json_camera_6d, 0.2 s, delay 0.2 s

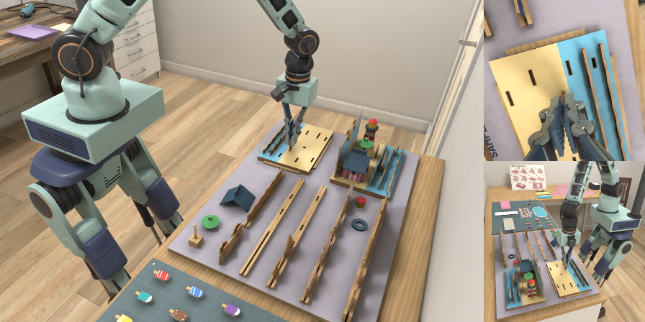R 141 -65 1077, 0 80 60, -89 -28 37, 2. Base. Camera 662, 1 -80 -60
{"arm": {"position": [0.141, -0.065, 1.077], "rotation": [-0.463, 0.531, -0.709, -0.886, -0.282, 0.367], "gripper": 0.002}, "base": [0.000, 0.000, 0.000]}

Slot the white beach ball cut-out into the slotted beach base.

{"arm": {"position": [0.140, -0.064, 1.077], "rotation": [-0.463, 0.528, -0.712, -0.886, -0.288, 0.363], "gripper": 0.014}, "base": [0.000, 0.000, 0.000]}
